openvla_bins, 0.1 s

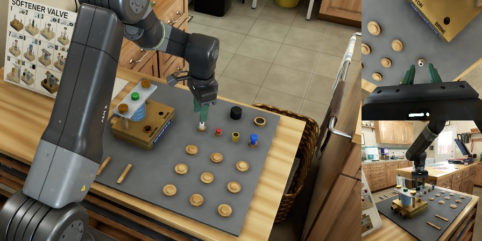R 59 -23 1106, 1 71 70, -35 -66 67, 35. Base. Camera 1677, -1 -71 -71

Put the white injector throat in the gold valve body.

129 130 130 128 128 128 81 128 128 128
